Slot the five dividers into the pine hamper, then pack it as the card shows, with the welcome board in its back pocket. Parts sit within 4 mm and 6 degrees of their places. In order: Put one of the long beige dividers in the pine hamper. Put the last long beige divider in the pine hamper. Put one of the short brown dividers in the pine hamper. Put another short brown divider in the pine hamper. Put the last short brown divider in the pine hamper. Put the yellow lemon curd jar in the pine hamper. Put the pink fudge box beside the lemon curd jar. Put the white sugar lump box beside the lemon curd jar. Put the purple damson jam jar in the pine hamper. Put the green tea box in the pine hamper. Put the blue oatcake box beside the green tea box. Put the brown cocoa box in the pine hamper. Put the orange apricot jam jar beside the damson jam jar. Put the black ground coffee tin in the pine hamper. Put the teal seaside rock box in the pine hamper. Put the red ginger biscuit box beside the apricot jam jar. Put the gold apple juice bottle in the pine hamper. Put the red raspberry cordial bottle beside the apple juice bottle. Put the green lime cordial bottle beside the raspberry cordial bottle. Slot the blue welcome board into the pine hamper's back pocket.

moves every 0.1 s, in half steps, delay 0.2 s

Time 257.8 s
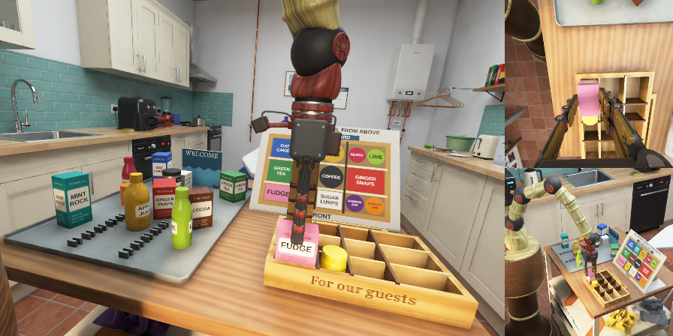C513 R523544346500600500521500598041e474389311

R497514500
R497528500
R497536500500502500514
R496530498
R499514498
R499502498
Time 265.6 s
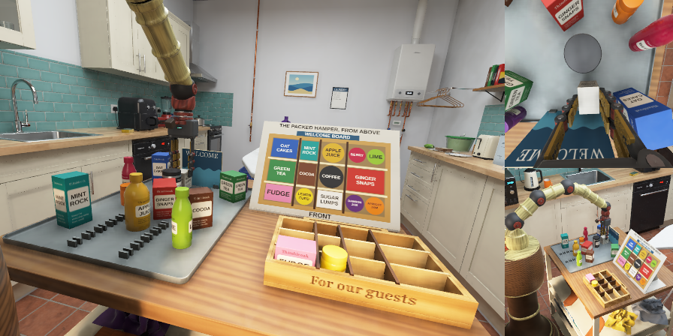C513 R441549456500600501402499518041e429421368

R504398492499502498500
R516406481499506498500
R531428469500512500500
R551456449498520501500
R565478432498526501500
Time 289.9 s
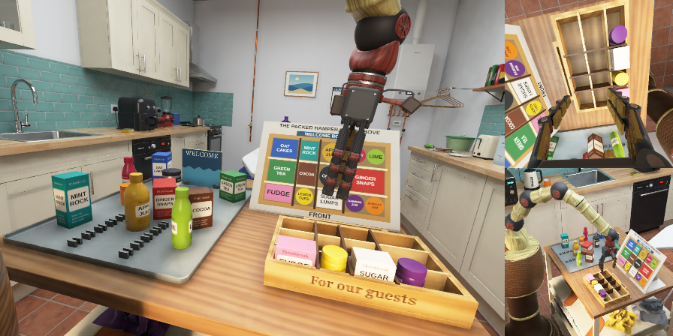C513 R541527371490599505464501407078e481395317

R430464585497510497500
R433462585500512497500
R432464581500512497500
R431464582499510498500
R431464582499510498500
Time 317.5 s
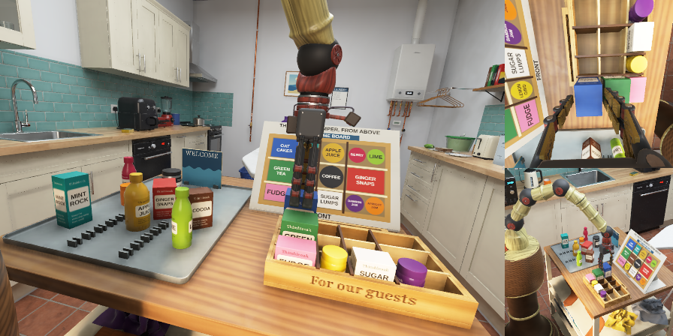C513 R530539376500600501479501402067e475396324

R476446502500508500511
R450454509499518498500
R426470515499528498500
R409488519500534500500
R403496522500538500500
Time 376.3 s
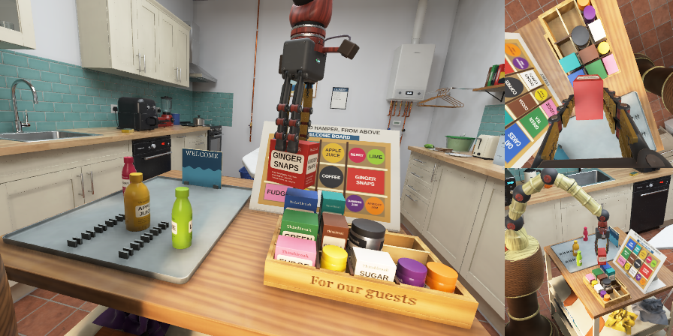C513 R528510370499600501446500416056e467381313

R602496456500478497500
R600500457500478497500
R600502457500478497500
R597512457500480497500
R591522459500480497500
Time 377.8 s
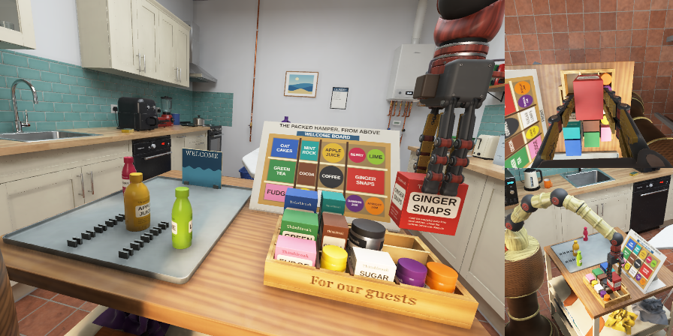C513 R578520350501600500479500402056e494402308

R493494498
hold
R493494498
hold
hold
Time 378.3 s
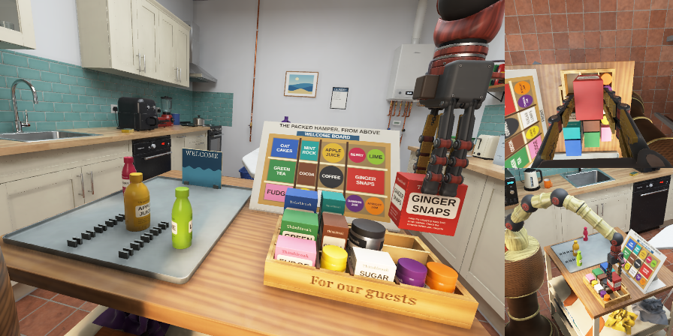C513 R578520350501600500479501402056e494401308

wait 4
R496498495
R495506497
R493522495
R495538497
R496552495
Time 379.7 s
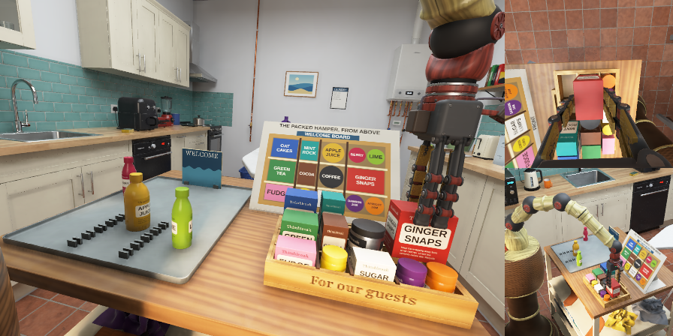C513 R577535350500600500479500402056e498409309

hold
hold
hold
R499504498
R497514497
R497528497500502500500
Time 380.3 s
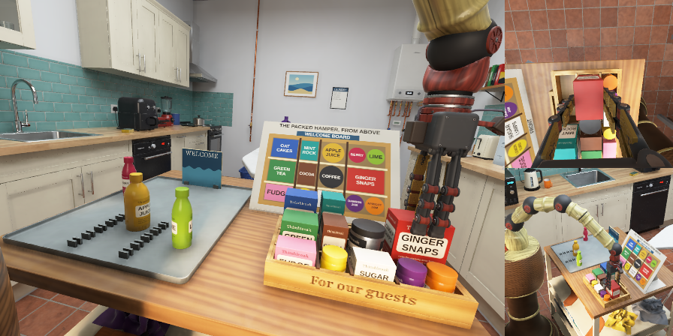C513 R577538350500600500479500402056e499411310

R497534500499502498515
R496528498
R496514498
hold
hold
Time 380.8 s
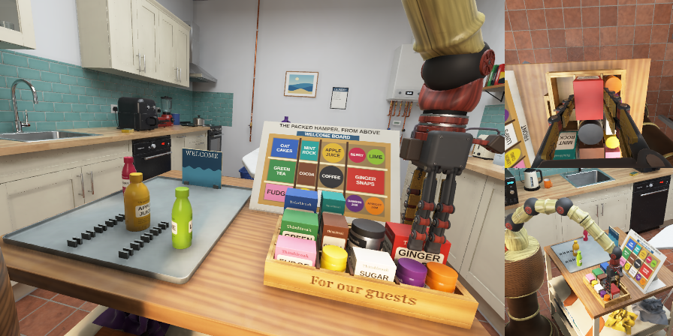C513 R577546350500600499479499402058e501415311

hold
R499498498
hold
hold
R496488498
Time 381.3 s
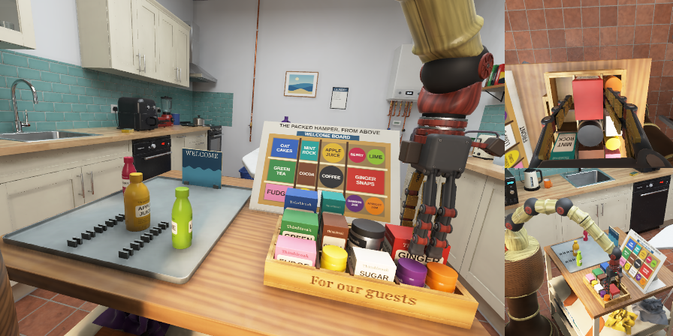C513 R577546349500600499479500402071e501415311

R494476500
R490454501
R480438501
R457434508
R432444513500498500475
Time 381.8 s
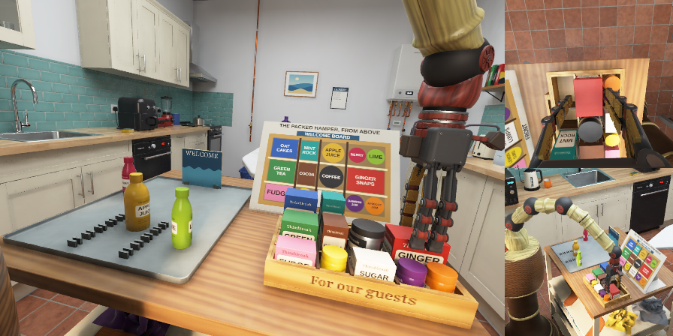C513 R576540350501600500479500402071e498409310

R410452518
R400460521500498503500
R394470524500498503500
R394478524500496503500
R392484524
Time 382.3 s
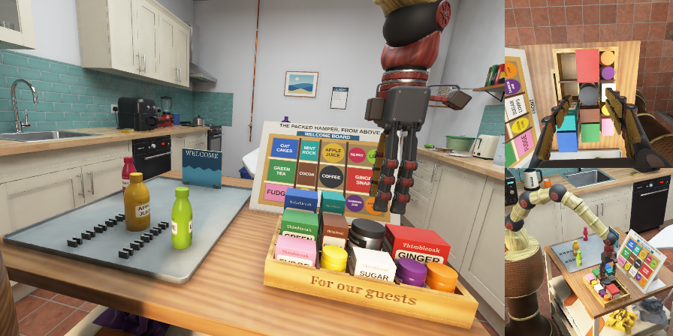C513 R555528354501600500480500402070e482393311

R390486522
R390488522501498502500
R392488524
R392490524500496503500
R390490525
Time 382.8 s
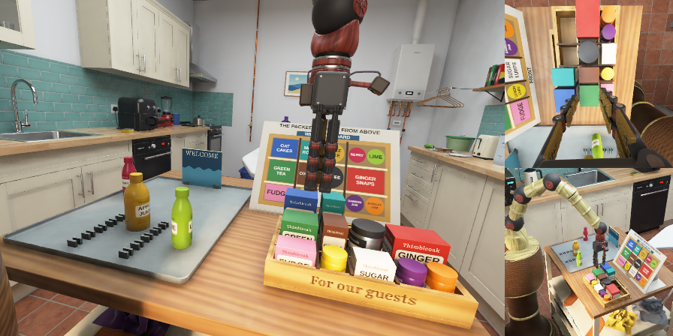C513 R527525361501600500482500402046e466383312

R390490525
R392488524501498502500
R390488522
R390490522501498502500
R390490525501496502500
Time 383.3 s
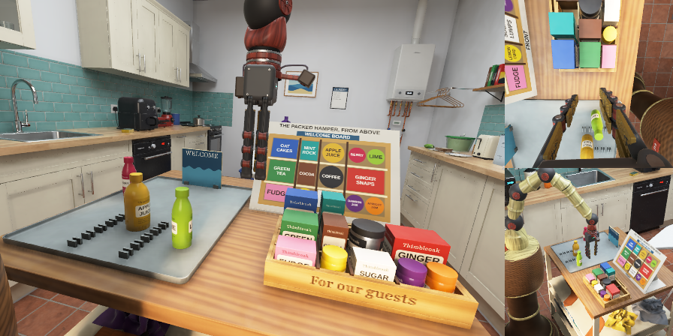C513 R498523367501600500484500401046e451376313

R390490525
R390490525500498503500
R392490524500498503500
R392490524
R393492525501498502500
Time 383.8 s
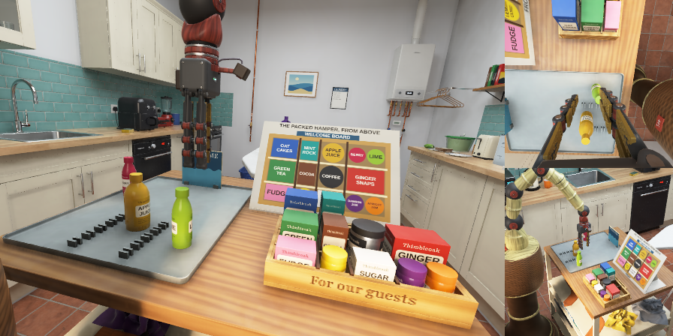C513 R469521374501600500487500401046e436372313

R394502524501496502500
R402512523
R419522519
R441528513501498504500
R465524508
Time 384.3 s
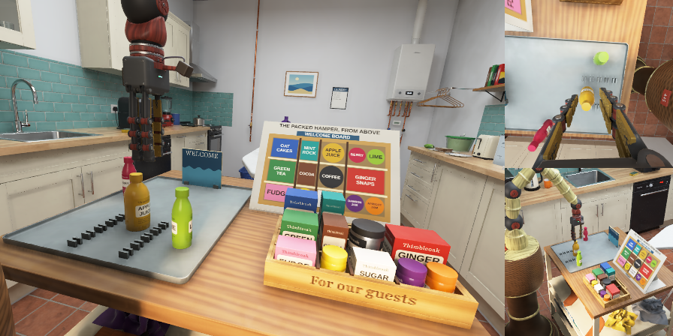C513 R441522380501600501489501401046e425372317

R487514503
hold
hold
R502496499
hold
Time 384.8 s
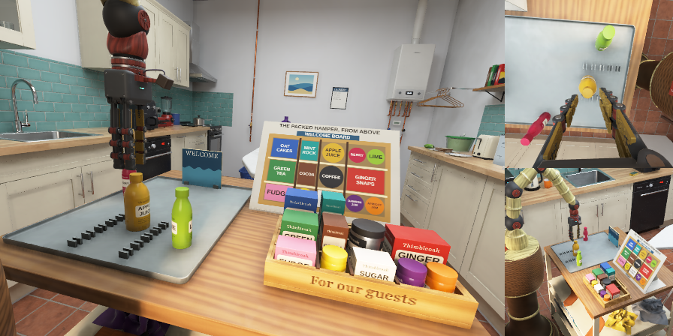C513 R435527381500600501489501401046e424374320

hold
hold
R503498497
R506498498
hold
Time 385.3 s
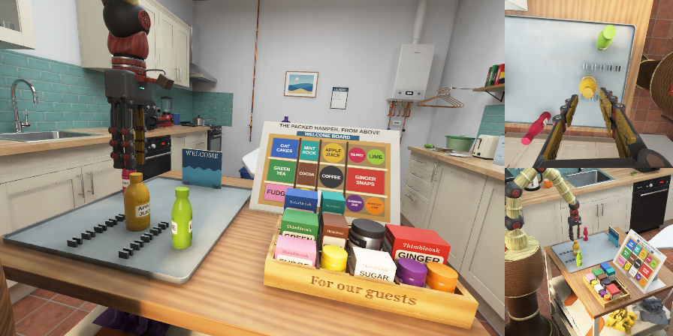C513 R435527382500600501490501401046e424374320

R503498497
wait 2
R502500499
R502506499499500498500
R503516500
R503524500
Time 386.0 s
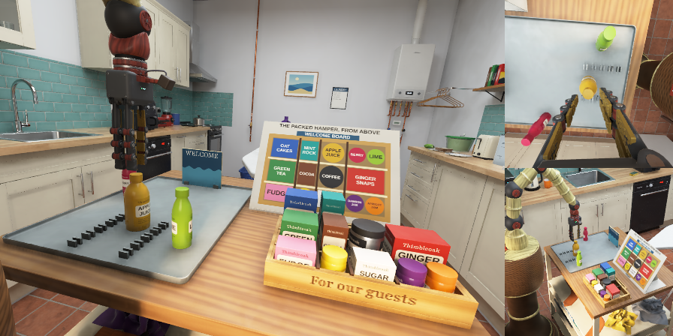C513 R435528382500600501489501401046e424375321

R503526497
R503524497502500499472
R502516496
R500508497
hold
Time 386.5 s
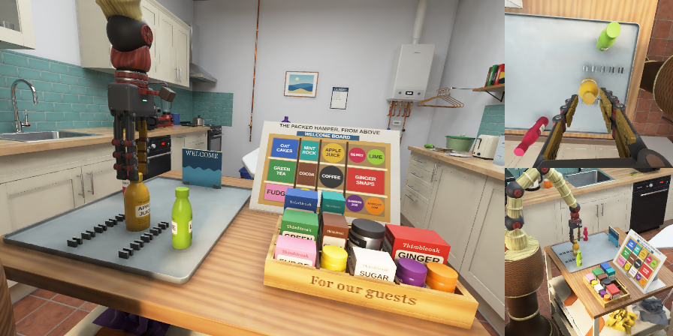C513 R436534382501600500490500401046e425378325

hold
hold
hold
hold
hold
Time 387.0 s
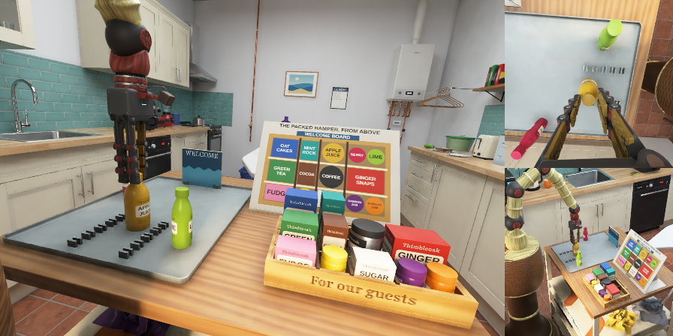C513 R435535382501600501490501401027e425379326

hold
hold
R500488497500500500504
R503476497
R510454497
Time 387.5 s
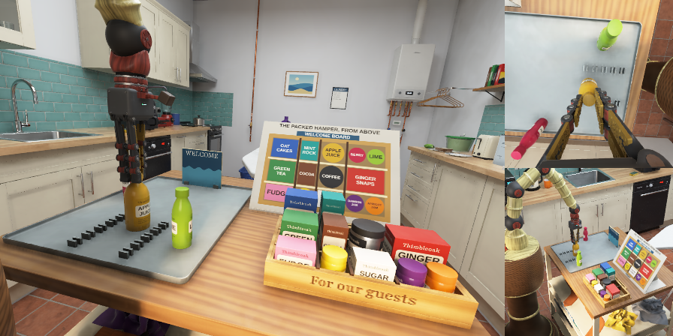C513 R435535382501600500490500401025e425378325

R520436496
R539420493501502502500
R560416491
R575418489500502500500
R582422491
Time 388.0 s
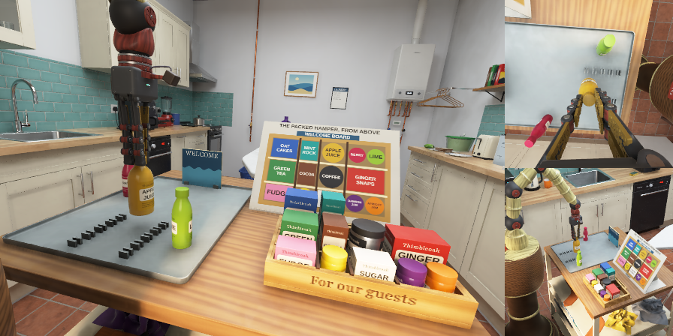C513 R441521381500600501489501401025e426370314

R584424491499502498500
R586428490
R590440489500502500500
R596456487
R605472488499502498500
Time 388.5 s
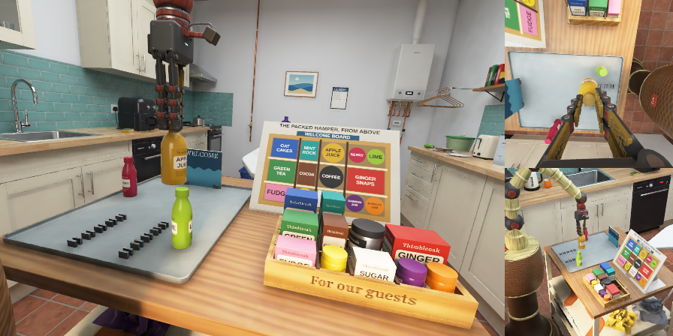C513 R463501379500600501487501401025e431365305

R610484488500504497500
R610490488
R611490485500502497500
R611490485499502498500
R609490486
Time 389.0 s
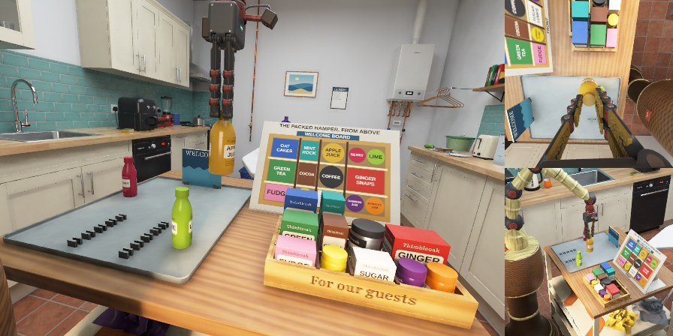C513 R491496377499600501485501401025e443368306

R609490486500502497500
R609490486500504497500
R607490488
R607490488502502499500
R607492488500502497500
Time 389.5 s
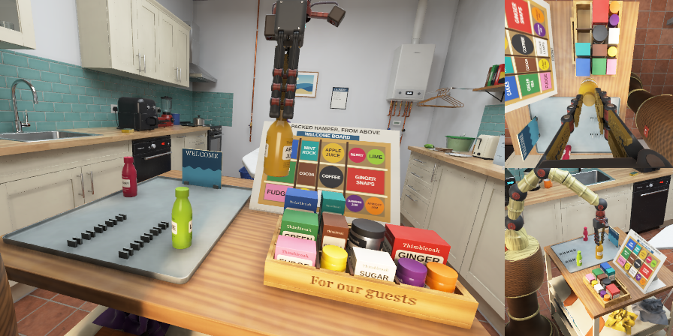C513 R521494373499600500482500402025e458374310

R606494486500504497500
R603500486
R596510487
R580522490500502497500
R559528492
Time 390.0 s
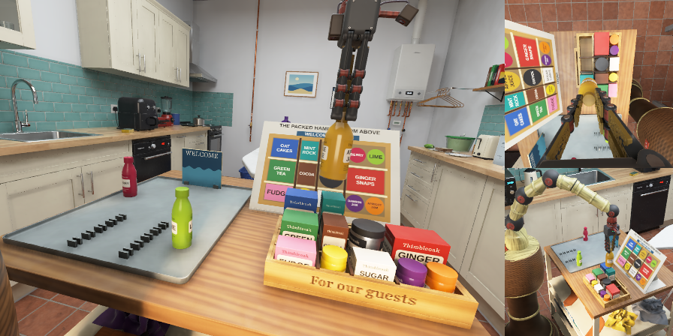C513 R550494370499600500480500402025e475385312

R533520496
R510510497
hold
R495496497502500499500
hold
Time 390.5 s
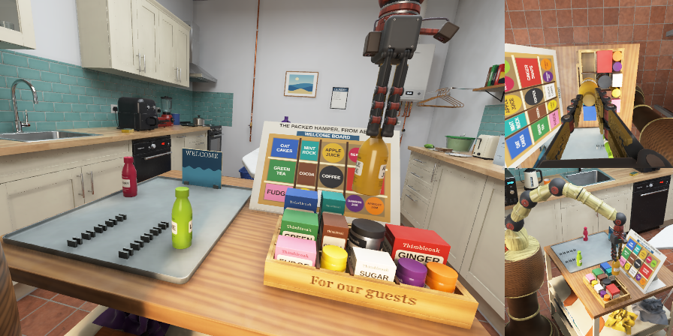C513 R561500369500600500480500402025e481390314

R499496498
hold
hold
R493494498
hold
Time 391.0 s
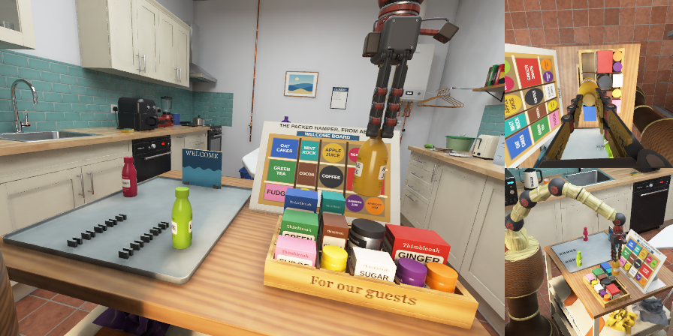C513 R562500369500600500480500402025e481391314

R493492498
hold
hold
hold
hold
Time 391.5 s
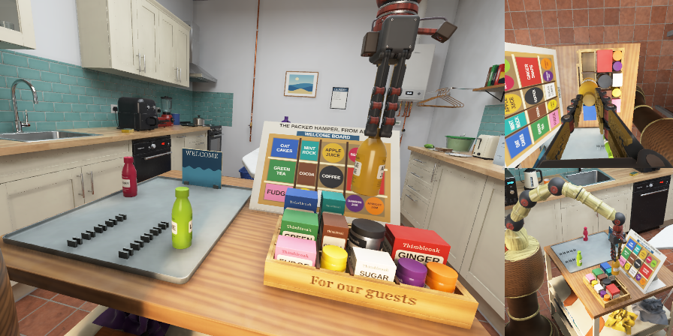C513 R561500369500600500480500402025e481390314

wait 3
R496500498
R496510498
R496528498
R496542498
R496554498
R496560498
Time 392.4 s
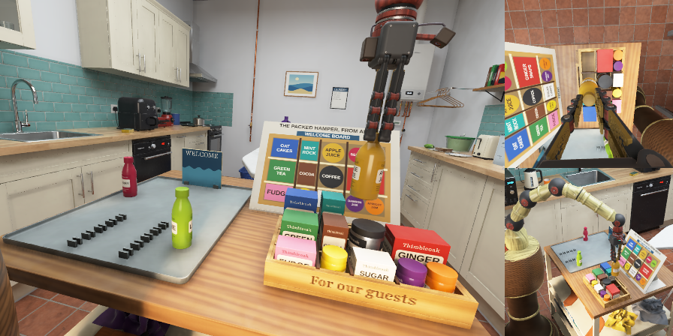C513 R561505369500600500480500402025e482392315

R496560498
R499554498
R497544497
R496532495
R496516498
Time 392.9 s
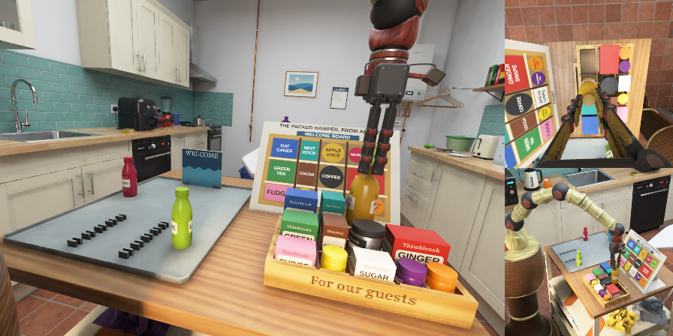C513 R561521370500600500480500402025e486400317

R496506498
hold
hold
hold
R499504498
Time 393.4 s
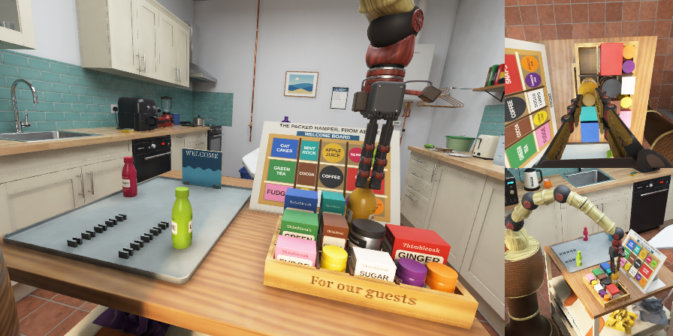C513 R561526370500600500480501402025e487401318

R499514498
R496526498499500498500
R496532498499500498513
R496528498
R497516497
Re511502507
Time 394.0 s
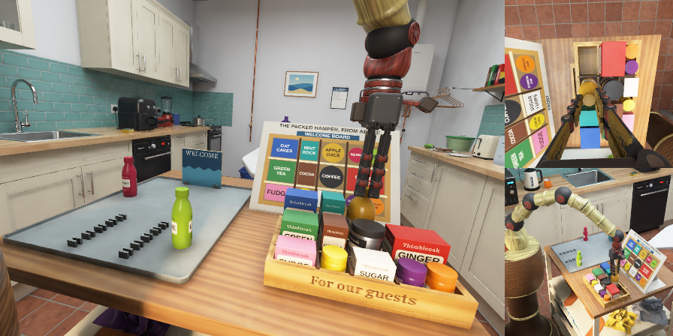C513 R561533370501600500480500402025e489405320

hold
hold
hold
R496490498
R496480498
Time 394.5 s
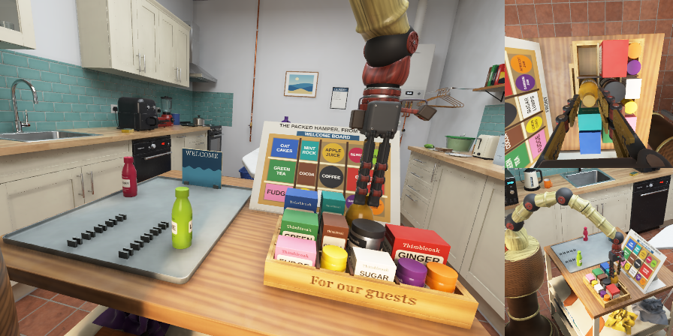C513 R561534370501600500480500402038e489405320

R488460502
R477448507
R455452517
R428468527500500500507
R409482535500498500500
